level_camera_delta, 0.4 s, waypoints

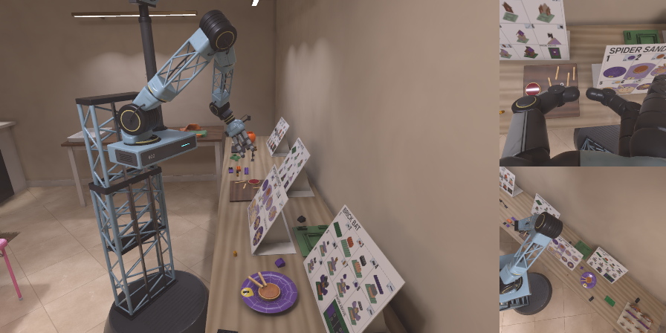R -6 456 1551, 57 82 -4, -6 -1 -100, 10, tips 0 -17 157, 30 122 159, 0 16 160, -30 124 157. Base. Camera 792, -1 34 94, 100 2 0

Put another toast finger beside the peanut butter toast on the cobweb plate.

R465594615499472511501t500500500i500503497m500500500r500500500 B500500500
